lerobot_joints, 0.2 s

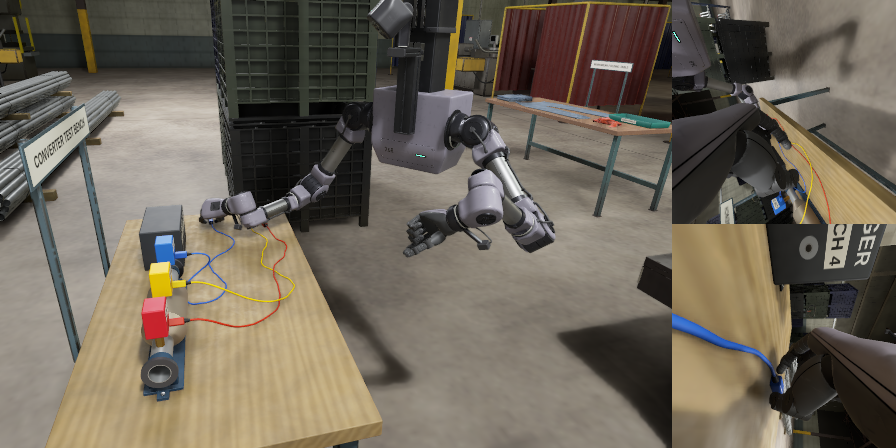R joints 5 29 79 -37 -75 32, 414 -649 17, -40 -67 -63, 77 -61 16, 14, tips 15 26 124, 22 67 125, 5 43 74, -11 40 65, -27 37 59. L joints 20 44 118 101 -94 -120, 478 246 197, 62 -52 -58, 73 65 20, 17, tips 15 -24 124, 22 -69 126, 5 -43 74, -11 -40 66, -27 -38 60. Torso joints 440. Base. Camera 1414 728 708, -73 -56 -39, -61 79 2
{"right_j1.pos": 5.4, "right_j2.pos": 29.4, "right_j3.pos": 78.8, "right_j4.pos": -37.0, "right_j5.pos": -74.8, "right_j6.pos": 31.6, "right_grip.pos": 15, "right_thumb_x.pos": 15.0, "right_thumb_y.pos": 25.8, "right_thumb_z.pos": 123.7, "right_index_x.pos": 22.3, "right_index_y.pos": 67.2, "right_index_z.pos": 125.0, "right_middle_x.pos": 5.0, "right_middle_y.pos": 43.2, "right_middle_z.pos": 74.1, "right_ring_x.pos": -11.3, "right_ring_y.pos": 39.9, "right_ring_z.pos": 65.5, "right_little_x.pos": -27.0, "right_little_y.pos": 37.5, "right_little_z.pos": 59.5, "left_j1.pos": 20.3, "left_j2.pos": 43.5, "left_j3.pos": 118.0, "left_j4.pos": 101.3, "left_j5.pos": -93.9, "left_j6.pos": -119.9, "left_grip.pos": 18, "left_thumb_x.pos": 15.1, "left_thumb_y.pos": -24.3, "left_thumb_z.pos": 124.1, "left_index_x.pos": 22.4, "left_index_y.pos": -68.7, "left_index_z.pos": 125.6, "left_middle_x.pos": 5.0, "left_middle_y.pos": -43.5, "left_middle_z.pos": 73.8, "left_ring_x.pos": -11.3, "left_ring_y.pos": -39.8, "left_ring_z.pos": 65.6, "left_little_x.pos": -27.0, "left_little_y.pos": -37.6, "left_little_z.pos": 59.7, "t1.pos": 440.0, "forward.pos": 0.0, "left.pos": 0.0, "turn_left.pos": 0.0}

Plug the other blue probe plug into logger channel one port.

{"right_j1.pos": 5.3, "right_j2.pos": 29.5, "right_j3.pos": 78.9, "right_j4.pos": -36.9, "right_j5.pos": -74.8, "right_j6.pos": 31.6, "right_grip.pos": 19, "right_thumb_x.pos": 14.9, "right_thumb_y.pos": 24.0, "right_thumb_z.pos": 124.0, "right_index_x.pos": 22.3, "right_index_y.pos": 69.2, "right_index_z.pos": 125.3, "right_middle_x.pos": 5.0, "right_middle_y.pos": 43.3, "right_middle_z.pos": 74.6, "right_ring_x.pos": -11.3, "right_ring_y.pos": 39.8, "right_ring_z.pos": 65.9, "right_little_x.pos": -27.0, "right_little_y.pos": 37.5, "right_little_z.pos": 59.9, "left_j1.pos": 20.3, "left_j2.pos": 43.5, "left_j3.pos": 118.0, "left_j4.pos": 101.3, "left_j5.pos": -93.9, "left_j6.pos": -119.9, "left_grip.pos": 18, "left_thumb_x.pos": 14.4, "left_thumb_y.pos": -23.8, "left_thumb_z.pos": 124.6, "left_index_x.pos": 22.6, "left_index_y.pos": -69.3, "left_index_z.pos": 125.7, "left_middle_x.pos": 5.0, "left_middle_y.pos": -43.3, "left_middle_z.pos": 73.3, "left_ring_x.pos": -11.5, "left_ring_y.pos": -40.0, "left_ring_z.pos": 65.3, "left_little_x.pos": -27.1, "left_little_y.pos": -37.7, "left_little_z.pos": 59.1, "t1.pos": 440.0, "forward.pos": 0.2, "left.pos": -0.2, "turn_left.pos": 0.0}
